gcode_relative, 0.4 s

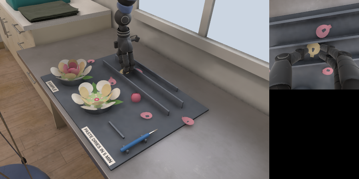R 694 -344 40, 4 -2 -100, -53 -85 -1, 35, tips 0 -30 177, 15 28 178, -15 28 178. Base. Camera -132 -900 634, 69 41 -60, 53 -85 3

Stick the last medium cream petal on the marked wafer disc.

G91 G1 X0.7 Y0.0 Z-6.2 A0.1 B0.1 C0.5 S34.8
